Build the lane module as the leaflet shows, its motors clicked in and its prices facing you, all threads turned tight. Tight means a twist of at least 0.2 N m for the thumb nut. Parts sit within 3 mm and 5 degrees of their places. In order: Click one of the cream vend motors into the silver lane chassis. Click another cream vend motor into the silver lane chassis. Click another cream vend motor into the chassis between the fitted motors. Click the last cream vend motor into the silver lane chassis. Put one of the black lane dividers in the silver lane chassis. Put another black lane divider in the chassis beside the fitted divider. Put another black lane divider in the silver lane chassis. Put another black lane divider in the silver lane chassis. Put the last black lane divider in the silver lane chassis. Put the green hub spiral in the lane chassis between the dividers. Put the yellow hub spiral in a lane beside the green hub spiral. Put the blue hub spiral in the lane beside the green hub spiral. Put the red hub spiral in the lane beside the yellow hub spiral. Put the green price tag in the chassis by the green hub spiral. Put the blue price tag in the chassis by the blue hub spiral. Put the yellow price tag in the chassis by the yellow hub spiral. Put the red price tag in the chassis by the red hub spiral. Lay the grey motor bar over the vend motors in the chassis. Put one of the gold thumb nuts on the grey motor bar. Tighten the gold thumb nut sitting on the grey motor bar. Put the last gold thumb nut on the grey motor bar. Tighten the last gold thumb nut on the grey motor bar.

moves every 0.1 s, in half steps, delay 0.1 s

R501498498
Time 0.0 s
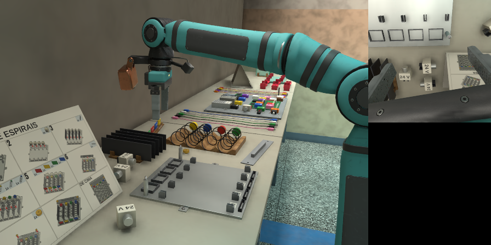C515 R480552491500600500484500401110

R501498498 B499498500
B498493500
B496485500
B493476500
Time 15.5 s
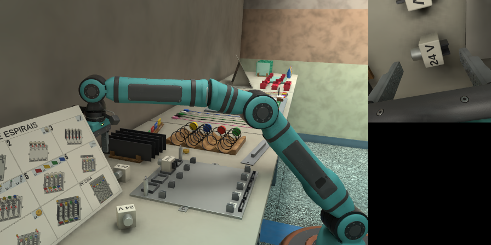C515 R425597516500600501468501405086

R499520502499498502500
R499540502
R500556500498496499500
R502556501
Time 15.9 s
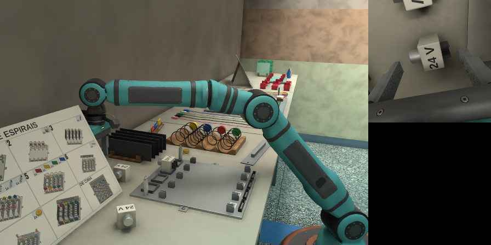C515 R425600516500600500469500405086

R504548502
R503538503
R504520502
hold
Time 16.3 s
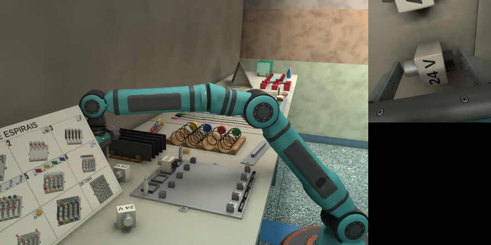C515 R425610516501600500470500405086

hold
hold
R501498503499500502467
hold
hold
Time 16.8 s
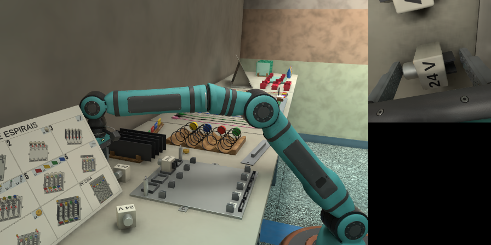C515 R425611516500600500470500405086

hold
R504492502500500500490
R504468502500500500490
R508436501500500500490
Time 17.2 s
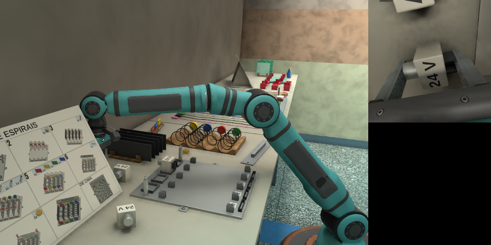C515 R425611516500600500470500405067

R521406502
R539392505
R567406510500490500500
R594432513500476500500
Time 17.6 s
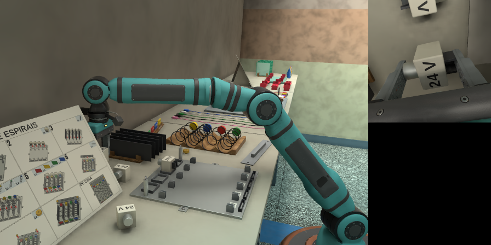C515 R427598516500600500470500405067

R613470514500456500500
R623496511500440500500
R624516503500424500500
R623524490500416500500
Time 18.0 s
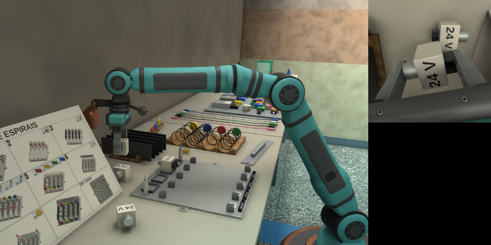C515 R447591518500600500497500400067

R617522468500410500500
R607520444500406500500
R593514421500404500500
R575512405498406499500
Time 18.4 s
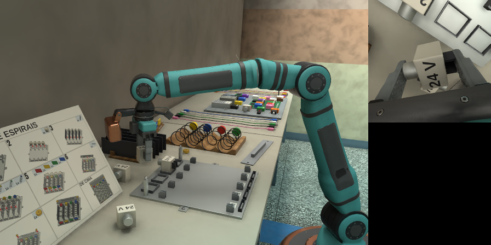C515 R467596511500600500549500413067

R555514393498412499500
R533520393499420497500
R502530416500436500500
R477534450500454500500
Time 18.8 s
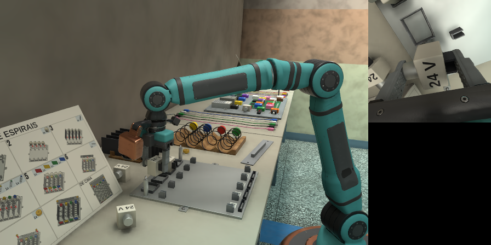C515 R475599493500600500586500449067

R472526480498474499500
hold
hold
hold
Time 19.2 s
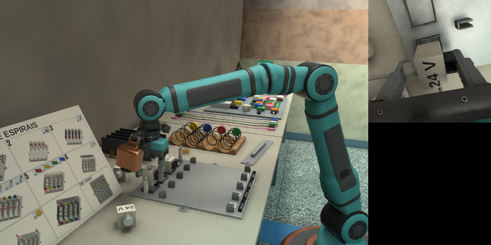C515 R471604488501600500593499464067

hold
R502506501
R502514501
R502520501
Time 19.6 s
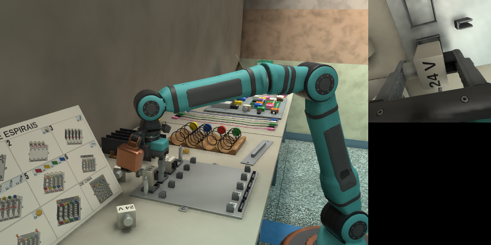C515 R471604488500600500593500464067

R502522501
R502522501
R502524501
R504528502
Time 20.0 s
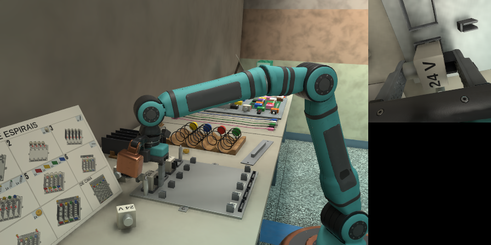C515 R471608488500600500593500464067

R504532502
R502534501500500500500
R502532501
R504518502
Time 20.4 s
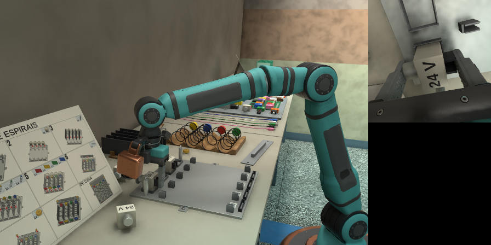C515 R471609488500600500593500464068

R504506502
R504498502
R504492502
R504490502
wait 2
R504490502500500500510
hold
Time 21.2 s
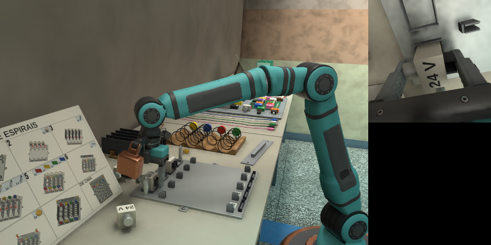C515 R471609488500600500593500464067

hold
hold
R500494500
R502468501
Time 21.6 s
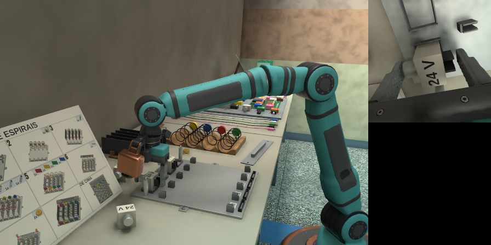C515 R472608488500600500593500464077

R502440496500502500500
R496424468500518500500
R487430432500536500500
R479452398500556500500
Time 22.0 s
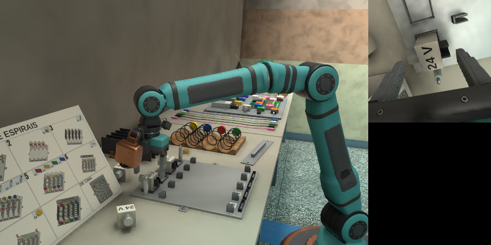C515 R471599486500600500591500459077

R477472382500566500500
R475486375500572500500
R476494374500574500508
R476498374500572500500
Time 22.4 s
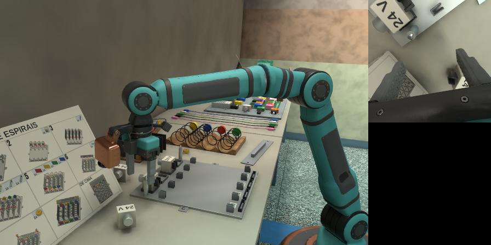C515 R466594465500600500569500427077

R476502378500568500500
R480510395500556500500
R484518418500542500500
R492514451497524501500
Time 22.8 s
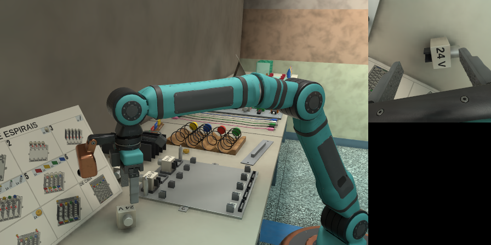C515 R461596445500600501536501407085

hold
hold
hold
R502498501500500500500
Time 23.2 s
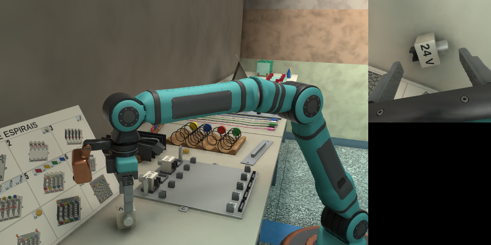C515 R461597441500600500529500404085

R502502501
R501520503500498500500
R501540503
R501554503500496500500
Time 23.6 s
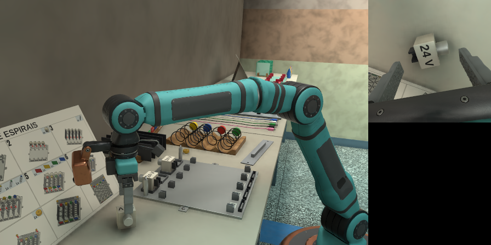C515 R460599441500600500529500404085

R504556502
R504546502
R504536502
R501520503
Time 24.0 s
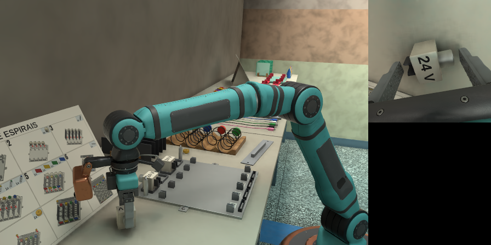C515 R461609441500600500531500405085

hold
hold
R504496502
hold
R502496501500500500468
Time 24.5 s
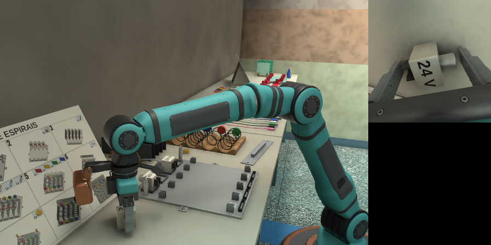C515 R460611441500600500531500405085

R502496501
hold
hold
R503492503500504500490
